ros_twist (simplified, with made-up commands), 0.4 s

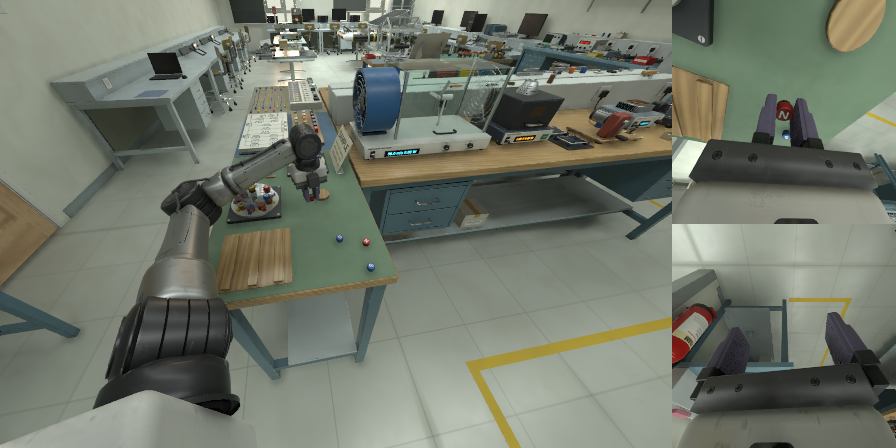R 363 -514 236, 0 0 -100, 0 100 0, 94. L 317 632 82, 1 0 -100, 100 6 1, 20. Base. Head 69 45. Camera 189 76 511, 25 67 -70, 93 -36 0

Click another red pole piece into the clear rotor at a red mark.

right_twist: {linear: {x: 0.000, y: 0.000, z: 0.000}, angular: {x: 0.00, y: 0.00, z: 0.00}}
right_gripper: {position: 0.094}
left_twist: {linear: {x: -0.254, y: 0.102, z: -0.002}, angular: {x: 0.00, y: 0.00, z: 0.00}}
left_gripper: {position: 0.001}
cmd_vel: {linear: {x: 0.000, y: 0.000}, angular: {z: 0.000}}
head: {pan: 0.00, tilt: 0.00}
